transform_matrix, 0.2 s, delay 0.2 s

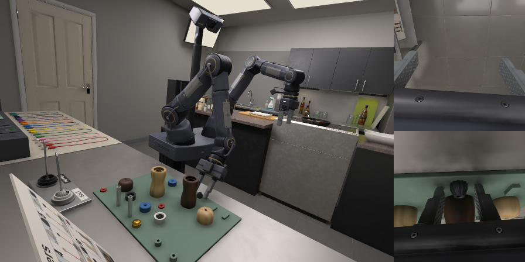R 417 -339 886, 10 -63 -77, 99 15 0, 39. L 483 168 1139, 0 0 -100, 0 100 0, 110. Base. Camera 837 -842 1291, -67 70 -25, 70 70 11
right matrix: -0.118 0.988 0.096 0.417 0.760 0.152 -0.632 -0.339 -0.639 -0.001 -0.769 0.886; gripper: 0.039
left matrix: -1.000 0.000 -0.002 0.483 0.000 1.000 0.000 0.168 0.002 0.000 -1.000 1.139; gripper: 0.110
base: 0.000 0.000 0.000

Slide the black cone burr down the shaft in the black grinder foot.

right matrix: -0.118 0.988 0.097 0.417 0.760 0.153 -0.631 -0.339 -0.639 -0.001 -0.770 0.885; gripper: 0.017
left matrix: -1.000 0.000 -0.001 0.483 0.000 1.000 0.000 0.168 0.001 0.000 -1.000 1.139
